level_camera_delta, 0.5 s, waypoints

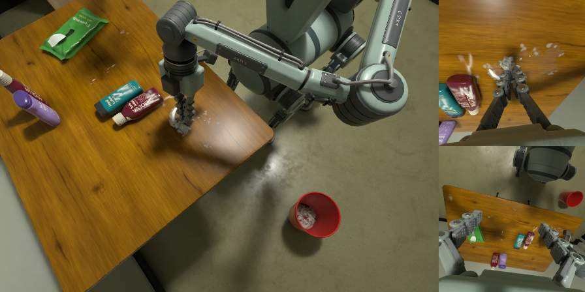R -158 234 619, 0 100 0, 65 0 -76, 116. L -113 505 278, -12 98 -17, 82 0 -57, 4. Camera 1267, -4 94 35, 100 5 0

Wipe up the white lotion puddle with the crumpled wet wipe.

R500500500 L508500495500499499503
